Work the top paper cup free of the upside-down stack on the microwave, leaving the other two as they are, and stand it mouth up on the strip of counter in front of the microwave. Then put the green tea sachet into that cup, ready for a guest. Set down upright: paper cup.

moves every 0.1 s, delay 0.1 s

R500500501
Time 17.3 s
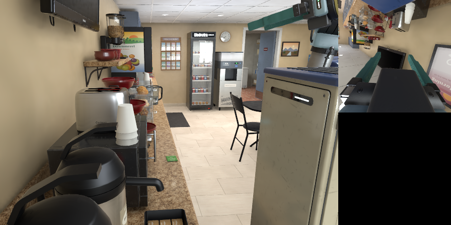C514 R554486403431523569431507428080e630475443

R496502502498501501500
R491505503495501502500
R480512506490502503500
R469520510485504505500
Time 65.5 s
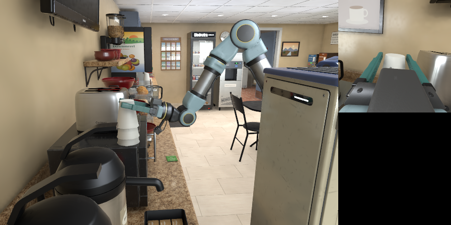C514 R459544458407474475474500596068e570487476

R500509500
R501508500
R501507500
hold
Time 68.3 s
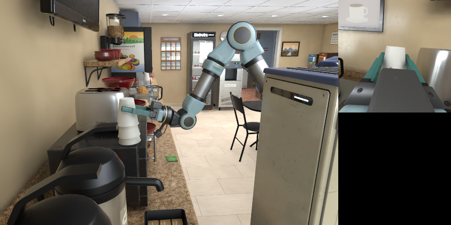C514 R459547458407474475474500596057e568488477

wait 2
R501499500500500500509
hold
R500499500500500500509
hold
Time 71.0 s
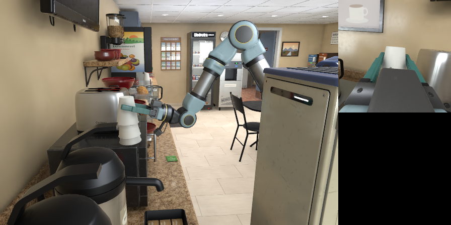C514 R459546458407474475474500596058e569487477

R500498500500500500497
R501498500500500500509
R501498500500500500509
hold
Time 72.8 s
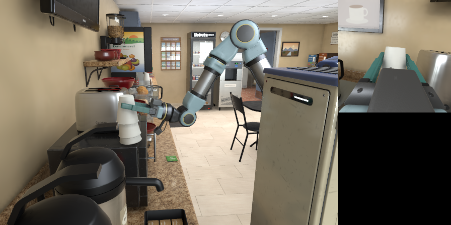C514 R459544458407474475474500596059e570486476

hold
hold
R500499500500500500497
R500498500500500500496
R501498500500500500509
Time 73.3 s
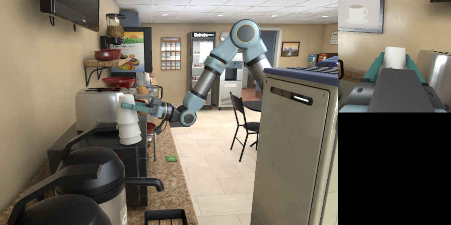C514 R459544458407474475474500596058e570486476

R501498500500500500497
hold
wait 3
R501498500
R501498500500500501496
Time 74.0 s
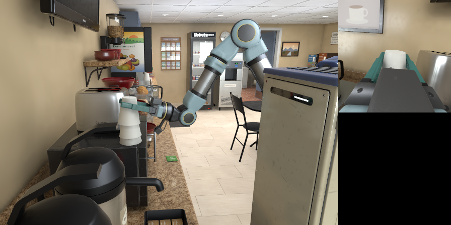C514 R459544458407474475474500596056e571486476

R501498500500500501509
R500499500
hold
R501499500500500500497
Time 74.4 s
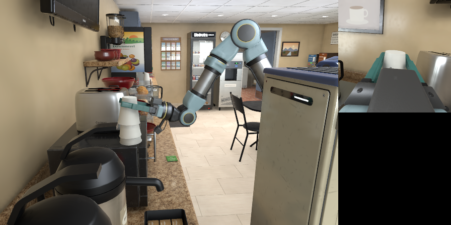C514 R459543458407474475474500596055e570486476

R501499500500500500509
R500499500500500500509
hold
R501499500500500500497
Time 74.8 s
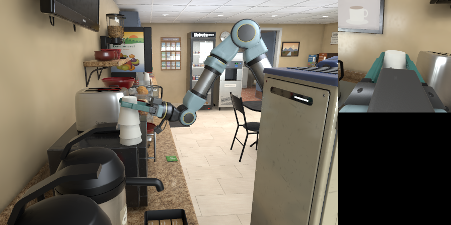C514 R459543458407474475474500596054e571486476

hold
hold
R500499500500500500496
R500499500500500500509
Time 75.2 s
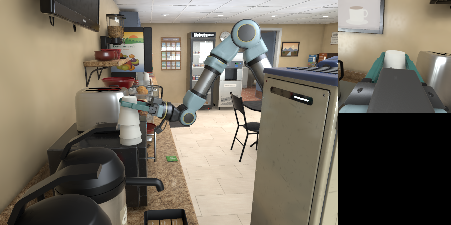C514 R459543458407474475474500596053e571486476

hold
R501499500500500500497
R501499500500500500509
hold
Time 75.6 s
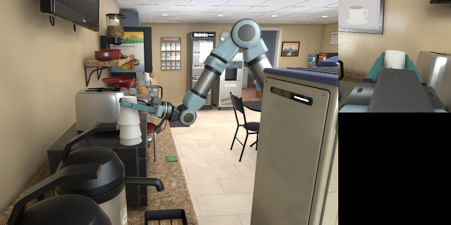C514 R459543458407474475474500596052e571486476

hold
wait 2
R501498500
hold
hold
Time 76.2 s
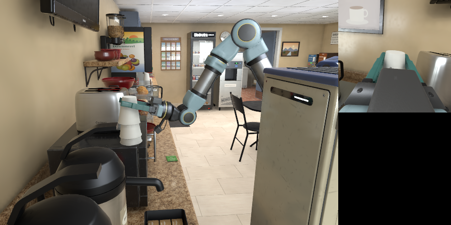C514 R459543458407474475474500596052e571486476

R500498500
hold
R501498500500500500509
hold
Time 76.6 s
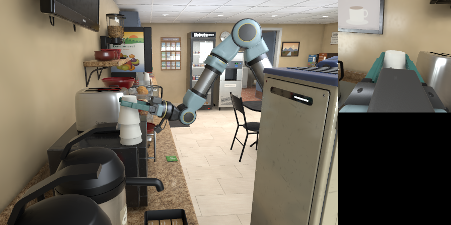C514 R459542458407474475474500596053e571486476

R501498501
R500498500500500500509
R500498500500500500509
hold
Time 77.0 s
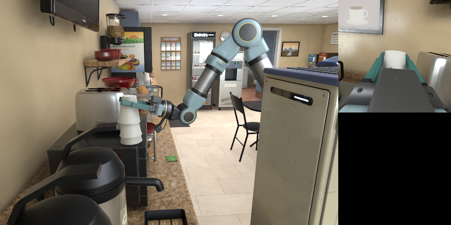C514 R459542458407474475474500596055e572485475

R501498500500500500509
R501498500
hold
R501499500500500500509
R501498500
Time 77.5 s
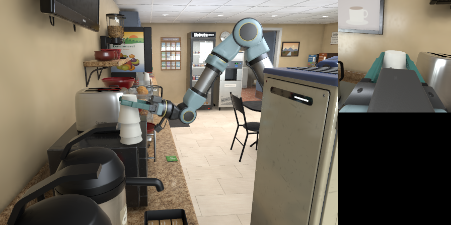C514 R459542458407474475474500596056e572485475

hold
R500498500500500500509
hold
hold
